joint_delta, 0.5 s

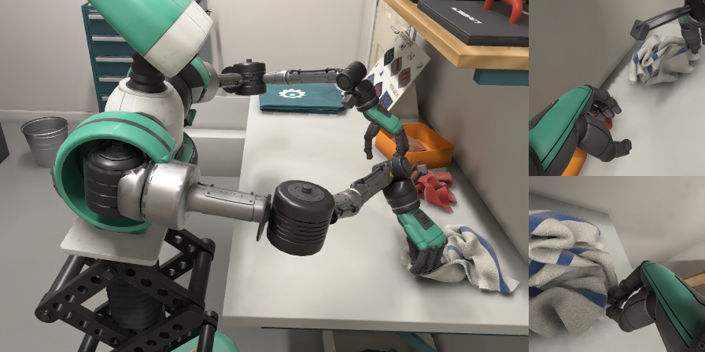R joints 91 11 -95 66 50 -89 104, 634 -62 843, 0 0 -100, 70 -72 0, 1, tips 15 31 124, 21 47 125, 5 48 125, -13 47 122, -28 49 109. L joints 76 55 -58 102 65 -70 22, 583 207 963, 1 1 -100, -94 34 -1, 45, tips 15 -16 124, 21 -77 125, 4 -77 125, -12 -77 121, -28 -80 109. Torso joints 221. Base. Camera 291 -841 1520, -1 86 -51, 100 2 2

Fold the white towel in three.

R580638524737545479421499t506543477i496477487m500487493r500501500l500501500 L500500500501499500500501t500500500i500499500m500499499r500500500l501500500 B500500500
